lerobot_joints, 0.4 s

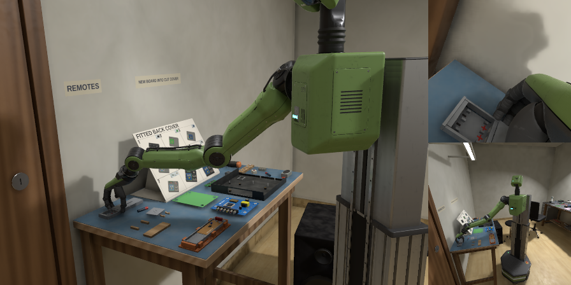R joints 37 24 51 -58 33, 639 -453 19, 0 0 -100, 73 -68 0, 43, tips 15 16 124, 23 74 125, 6 74 125, -10 40 60. Torso joints 775. Base. Camera 517 842 534, -19 -96 -22, -98 20 -3
{"j1.pos": 37.2, "j2.pos": 24.3, "j3.pos": 50.9, "j4.pos": -58.4, "j5.pos": 33.1, "grip.pos": 45, "thumb_x.pos": 15.4, "thumb_y.pos": 15.9, "thumb_z.pos": 124.4, "index_x.pos": 23.2, "index_y.pos": 73.9, "index_z.pos": 125.2, "middle_x.pos": 5.8, "middle_y.pos": 73.7, "middle_z.pos": 125.5, "ring_x.pos": -9.9, "ring_y.pos": 40.3, "ring_z.pos": 60.0, "t1.pos": 774.5, "forward.pos": 0.0, "left.pos": 0.0, "turn_left.pos": 0.0}

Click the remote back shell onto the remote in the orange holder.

{"j1.pos": 37.2, "j2.pos": 24.3, "j3.pos": 50.9, "j4.pos": -58.4, "j5.pos": 33.1, "grip.pos": 30, "thumb_x.pos": 16.2, "thumb_y.pos": 32.9, "thumb_z.pos": 121.5, "index_x.pos": 22.5, "index_y.pos": 65.5, "index_z.pos": 123.5, "middle_x.pos": 5.6, "middle_y.pos": 64.3, "middle_z.pos": 123.3, "ring_x.pos": -9.9, "ring_y.pos": 41.3, "ring_z.pos": 57.6, "t1.pos": 803.4, "forward.pos": 0.2, "left.pos": 0.0, "turn_left.pos": 0.0}
